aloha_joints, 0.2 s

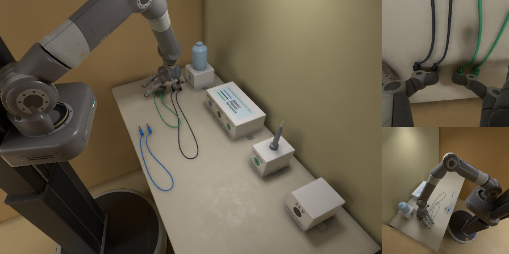R joints -31 59 23 95 -17 24 -144, 409 498 27, -10 28 -95, -98 -16 5, 24, tips 0 -24 158, 30 124 157, 0 22 160, -30 124 157. Torso joints 892. Base. Camera 441 -551 816, 5 69 -72, 99 -11 -3
[-0.534, 1.037, 0.402, 1.665, -0.289, 0.421, -2.512, 0.15, 0.000, -0.024, 0.158, 0.030, 0.124, 0.157, 0.000, 0.022, 0.160, -0.030, 0.124, 0.157, 0.892, 0.000, 0.000, 0.000]

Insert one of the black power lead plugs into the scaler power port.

[-0.525, 1.061, 0.407, 1.604, -0.287, 0.487, -2.623, 0.16, 0.000, -0.024, 0.158, 0.030, 0.124, 0.157, 0.000, 0.023, 0.160, -0.030, 0.124, 0.157, 0.891, 0.000, 0.000, 0.000]
